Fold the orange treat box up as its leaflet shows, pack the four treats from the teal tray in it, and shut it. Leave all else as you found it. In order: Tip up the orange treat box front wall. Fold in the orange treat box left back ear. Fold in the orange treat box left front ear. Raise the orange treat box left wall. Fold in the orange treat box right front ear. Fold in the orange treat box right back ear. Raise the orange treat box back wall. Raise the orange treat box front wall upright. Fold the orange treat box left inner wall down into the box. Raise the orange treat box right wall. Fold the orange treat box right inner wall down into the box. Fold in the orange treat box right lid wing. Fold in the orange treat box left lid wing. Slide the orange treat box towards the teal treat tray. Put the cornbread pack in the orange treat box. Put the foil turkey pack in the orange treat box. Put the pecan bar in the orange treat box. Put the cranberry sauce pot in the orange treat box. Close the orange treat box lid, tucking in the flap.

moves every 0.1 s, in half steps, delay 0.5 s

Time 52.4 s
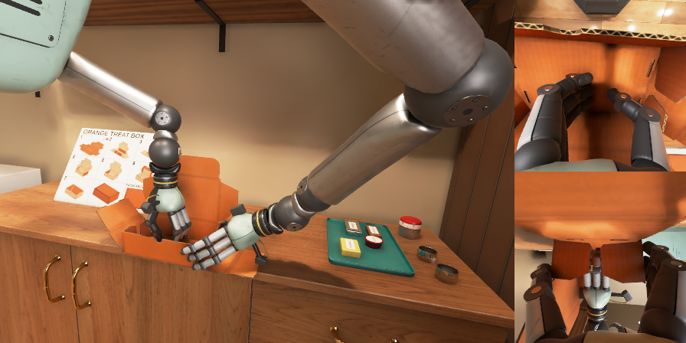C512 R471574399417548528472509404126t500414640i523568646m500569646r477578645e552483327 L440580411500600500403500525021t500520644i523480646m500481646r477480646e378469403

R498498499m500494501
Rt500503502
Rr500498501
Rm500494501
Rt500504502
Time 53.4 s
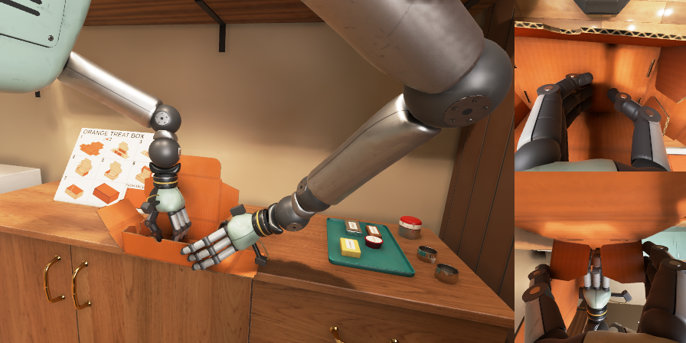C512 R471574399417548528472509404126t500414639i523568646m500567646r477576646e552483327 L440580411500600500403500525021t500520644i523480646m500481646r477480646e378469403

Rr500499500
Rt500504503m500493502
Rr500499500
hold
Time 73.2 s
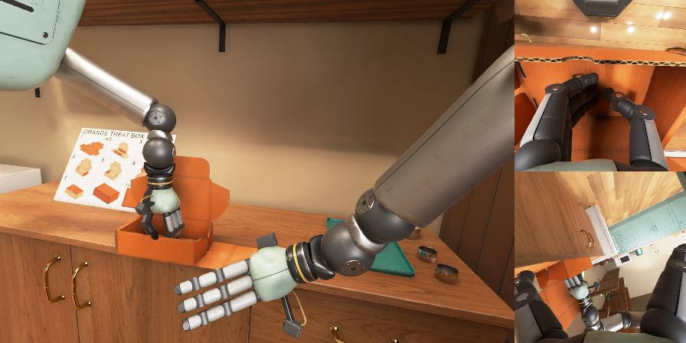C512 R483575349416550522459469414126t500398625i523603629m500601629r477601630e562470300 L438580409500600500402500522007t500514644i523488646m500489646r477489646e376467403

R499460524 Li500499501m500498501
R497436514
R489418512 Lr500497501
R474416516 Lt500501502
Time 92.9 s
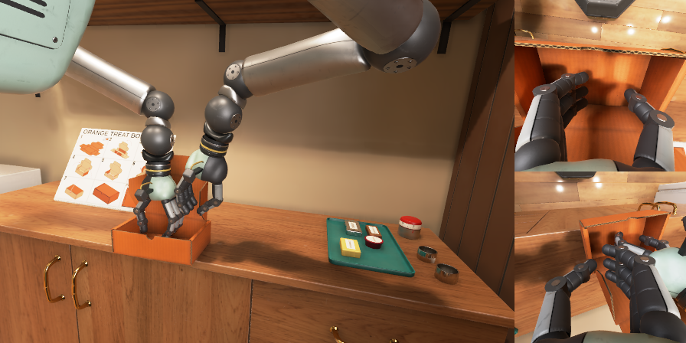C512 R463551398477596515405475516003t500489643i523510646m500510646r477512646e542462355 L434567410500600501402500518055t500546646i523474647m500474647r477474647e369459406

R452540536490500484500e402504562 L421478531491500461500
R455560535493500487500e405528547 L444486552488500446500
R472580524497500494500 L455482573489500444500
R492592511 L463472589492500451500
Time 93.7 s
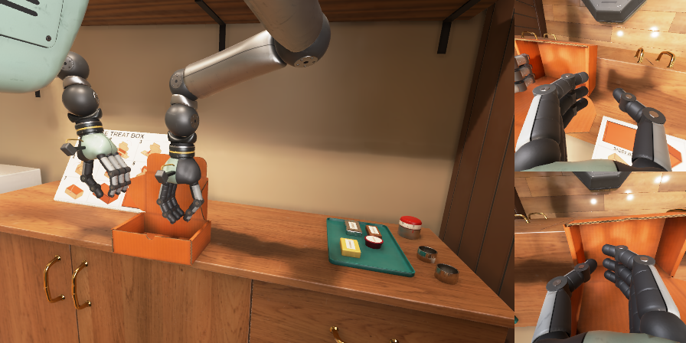C512 R452564406501600500402501517008t500486645i523512647m500512647r477512647e512462377 L399548420536593493408536516037t500529645i523474647m500474647r477474647e313450392

R501520498 L541528521e552514530
R502524496500500500500 L539530498e537518519
R502526496m500501500 L524520472
L506508454
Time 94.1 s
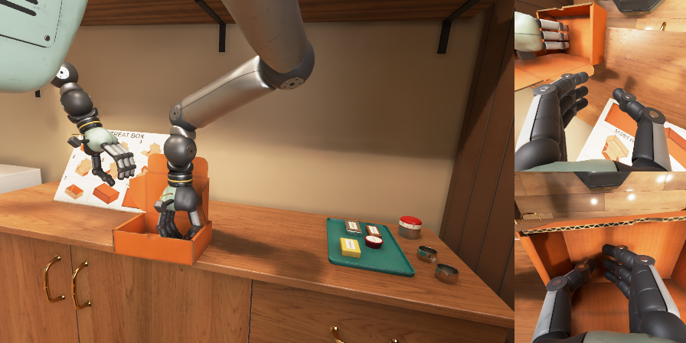C512 R452579406500600500402500517007t500487645i523512647m500512647r477512647e508471376 L399546439550586491415550515037t500529645i523474647m500474647r477474647e316452394

L503502443
L510500438
Rt500503499i500499500m500499500r500499500 L517502432507498499500i500498500
Rt500506498i500497499m500498499r500497499 L518504426513494498500i500497500
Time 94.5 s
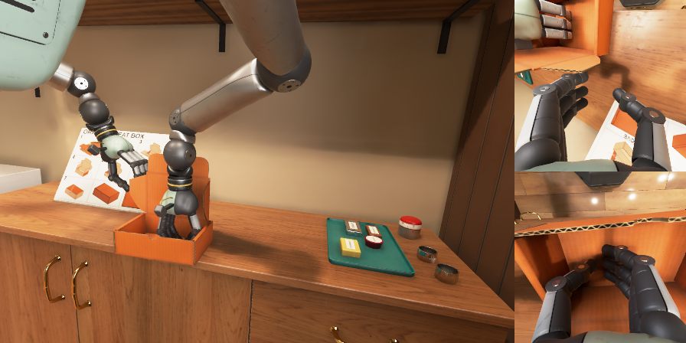C512 R452579406501600500402501517007t500486644i523511646m500511646r477512646e507471376 L406551439549587491415550515037t500529645i523474647m500474647r477474647e323455397

Rt500507498m500497499 L520504427517492498500i500496500
Rt500508497i500497499m500497499r500497499 L524502438520490497500i500496500e476510481
Rt500507498i500498500m500497500r500497500 L540502453521490502500i500499500m500498500
Rm500499500 L554500474520490508500r500494501
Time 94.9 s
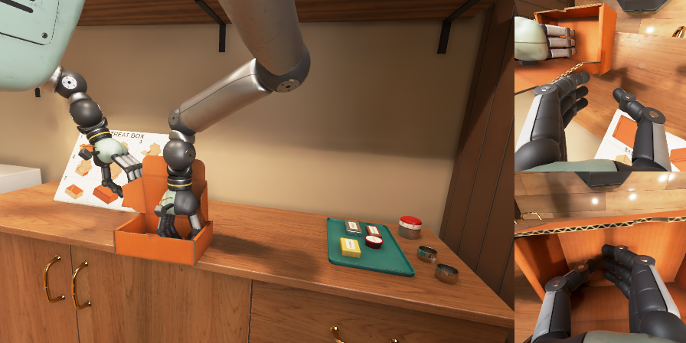C512 R452579406501600500402501517007t500486644i523511646m500511646r477512646e507471376 L408552426550587494415550515037t500529645i523476646m500474647r477474647e316456393

R507520495r500500501 L556498496517492511500r500494501
Rt500502500i500501501m500501501 L551498511512496511500r500494501
Rt500501500r500501501 L535498519508498511500
Rt500500501i500502501m500501501 L522498523504500509500r500496501
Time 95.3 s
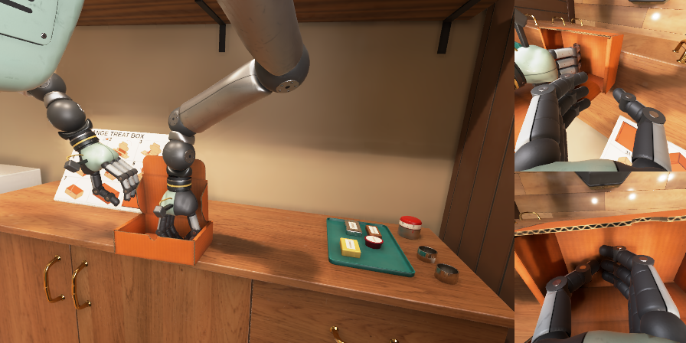C512 R451580407501600500401501517000t500492642i523507644m500507644r477507644e507472376 L412553413550586510414548515037t500529645i523473646m500474646r477478646e311459389

Rt500499501r500502501 L512498520502500505500
Ri500502502m500502502 L509498514
L505496507
Lr500498500
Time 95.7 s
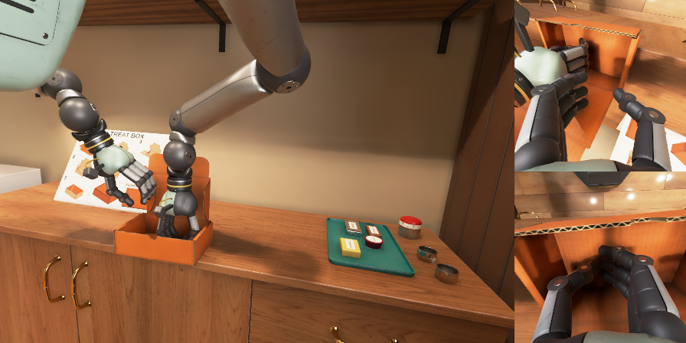C512 R451580407500600500401500517000t500492642i523507644m500507644r477507644e507472376 L422553415543588520410540516038t500529645i523473646m500473646r477474647e322460396

hold
Rt500498502 L501502498r500499500
hold
Rr500502502
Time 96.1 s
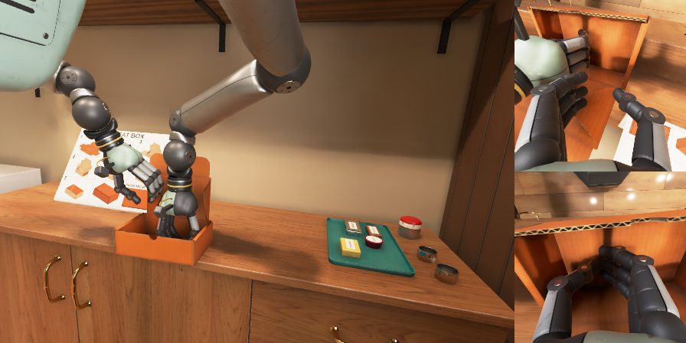C512 R451580407500600500401500517000t500492642i523507644m500507644r477508644e507472376 L424552418541589521409538516038t500529645i523473646m500473646r477472647e325459398

Lr500501500
Rt500497502i500503502
Rm500503502r500503502
Rt500496502i500504502
Rt500495502m500504502 L502500501r500501499
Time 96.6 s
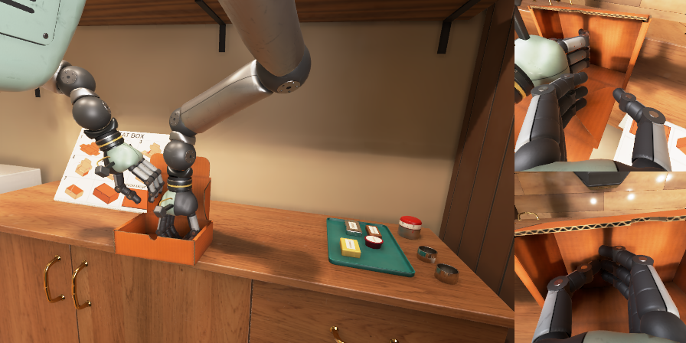C512 R451580407500600500401500517000t500492642i523507644m500507644r477508644e507472376 L424552418541589521409538516038t500529645i523473646m500473646r477472647e325459398

L501502503
Rt500495503r500504502 Lr500502499
L502500501
Rr500503502 Lr500503500
hold
Rt500493502i500506502m500506502r500505502 L499500497t500504500i500496500m500496500r500498500
Rt500485504i500514503m500514503r500514503 L495500488t500507500i500493500m500492500r500494500
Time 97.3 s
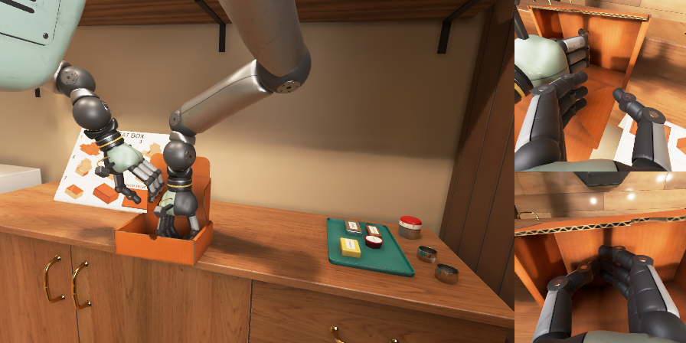C512 R451580407500600500401500517000t500492642i523507644m500507644r477508644e507472376 L424552418541589521409538516038t500529645i523473646m500473646r477472646e325459397

Rt500476504i500519503m500518503r500518503 L490498477497500501500t500510500i500490500m500489500r500489500e492490498
Rt500475504i500525503m500524503r500524503 L487496464495500502500t500512500i500489500m500489500r500484500e490490497
Rt500471504i500525503m500525503r500525503 L484494453490504506500t500512500i500488500m500488500r500482499
Rt500470502i500525502m500524502r500524502 L479494446481508510500t500513500i500488500m500488500r500488500
R512518495t500469502i500523502m500523502r500523502 L470490453476508515500t500513500i500488500m500488500r500491500
R516510499t500470501i500519501m500520501r500519501 L461488466475508521500t500513500i500488500m500489500r500492500
R512490502t500474500i500514501m500515501r500515501 L451492481484514526500t500512500i500488500m500489500r500491500
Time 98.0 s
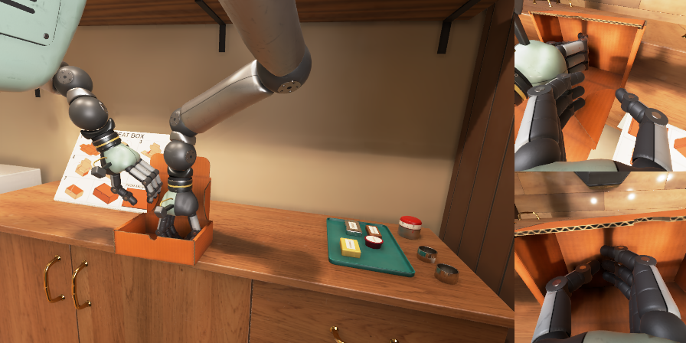C512 R452580407500600500401500517009t500487642i523514644m500514644r477514644e507472376 L422552414541589520409538516053t500536645i523465646m500465646r477465647e323458397

R504460502500498500500t500490500i500507500m500507500r500507500 L440498489502522530500t500512500i500489500m500489500r500490500
R488428498t500515499i500492500m500492500r500492500 L442500490519530528500t500512500i500489500m500489500r500489500e518472509
R480412487t500531497i500484499m500483499r500483499 L454502489530540520500t500513500i500489500m500489500r500489500e508480506
R487418468t500501500i500498500m500499500r500499500e510446507 L466504491534548509500t500512500i500491500m500489500r500489500e489494494
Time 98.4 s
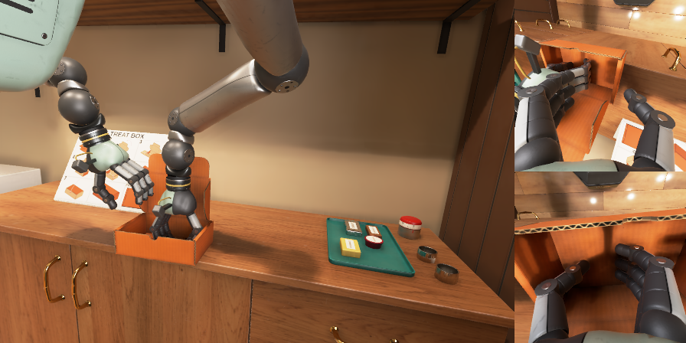C512 R451579407500600500401500517050t500467644i523536646m500535646r477535646e507471376 L416551404534594505407532516082t500550645i523451647m500450647r477449647e323454397

R501436446t500494501i500501500m500501500r500502500e521436504 L474504493534552500500t500511499i500489499m500489499r500490499e461504480
R523452435t500493502i500500501m500500501r500500501e535440494 L479506496532554490500t500511496i500489496m500489496r500490496e429516458
R547466436t500506500m500497500r500497500e554462479 L484508501528552481500t500513494i500489495m500490495r500490495e400526432
R571474447t500518497i500492499m500492499r500492499e573478464 L486510506524552476500t500511493i500491494m500491494r500490494e392528414
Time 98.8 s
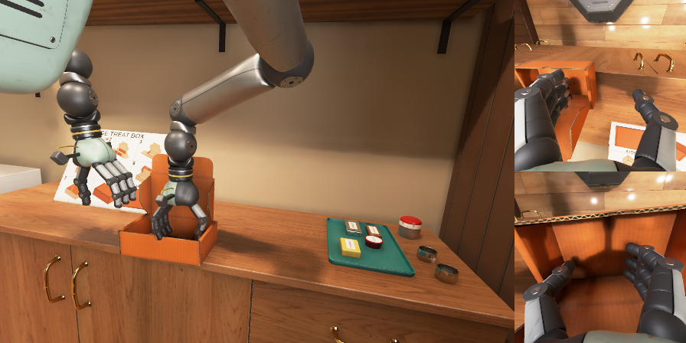C512 R450569408500600500401500516063t500459644i523540646m500540646r477540646e509465377 L404550402515599506407512535110t500564645i523436647m500437647r477436647e325449399

R593482456t500501500i500498500m500498500r500498500e585484450 L488512514521552473500t500508495e401524410
R596490467e581488445 L490514524518550469500
R577496477 L492516532518550466500i500498499m500498499
R547498488 L495520536514552464500
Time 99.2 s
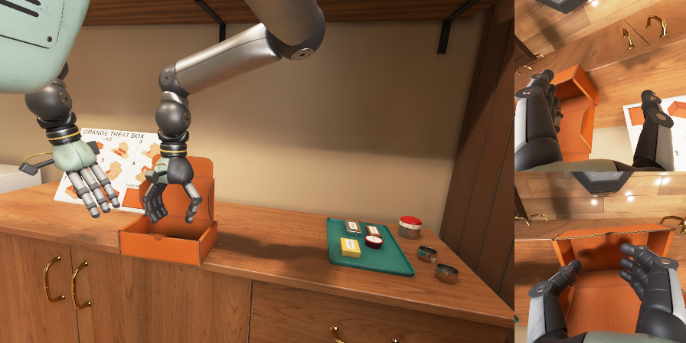C512 R452556397500600501401500516057t500462645i523537646m500537647r477537647e517453376 L398551401524594523428501569126t500577644i523423645m500422645r477423644e311452390

R520500497 L493524539510554464500
L504526536507550465500
L528524528502546470500
L554528517500540475500
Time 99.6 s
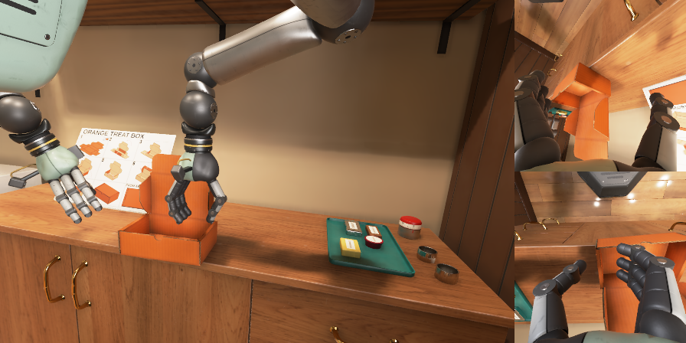C512 R471553388500600501401500516049t500467645i523533646m500533646r477533647e534450364 L395555405550584522459501591126t500586638i523415640m500415640r477415640e294456373

L578534507500530482500e579540564
L576540497498518490500
L555538495500508496500
R500498496 L529530492
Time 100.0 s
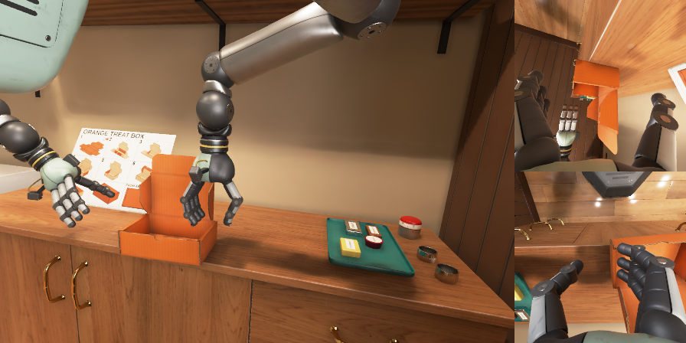C512 R475553388500600500401500516051t500464645i523534646m500533647r477534647e536450363 L396560413574567503497500600126t500587638i523414640m500414640r477415639e298461377

L510514494
hold
hold
hold
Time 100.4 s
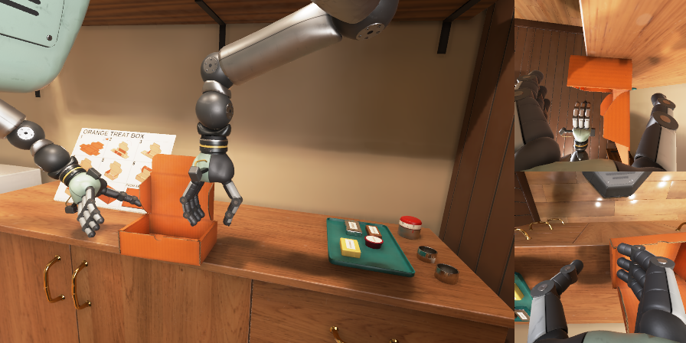C512 R475553388500600500401500516051t500464645i523534646m500533647r477534647e536450363 L411568414581557486517500599126t500587638i523414640m500414640r477415639e313470388

hold
hold
R502498496 L499498497
hold
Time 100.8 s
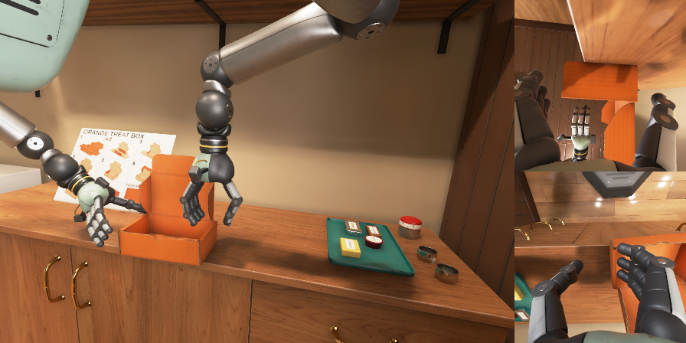C512 R475552387500600500401500516051t500464645i523534646m500533647r477534647e536450363 L414571413581557486517500599126t500587638i523414640m500414640r477415639e314472388

L499498497
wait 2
R499498497
R498498495 L499498497 B501499501
R497498494 L496498495 B501498501
R495500493500502500500 L494498495 B502497501
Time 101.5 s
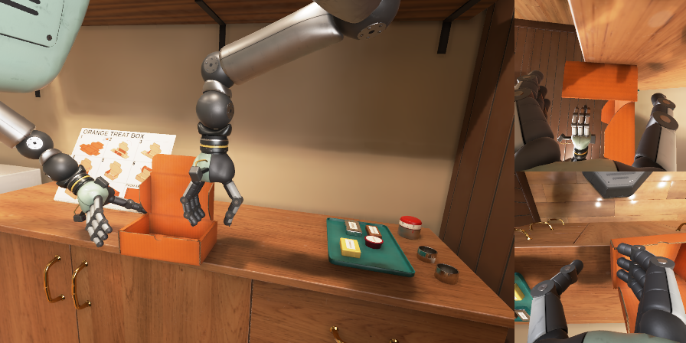C512 R475552387500600500401500516051t500464645i523534646m500533647r477534647e536450363 L413571413581557486517500599126t500587638i523414640m500414640r477415639e314471388

R493500492 L495498493 B503495502
R491500491 L494498495500502500500 B504494503
R491500491 L492500494 B505493503
R490498488500502500500 L490500493 B505492503
R487498486 L488500489500502500500 B506491503
R483498484500502500500 L486498488 B506491504
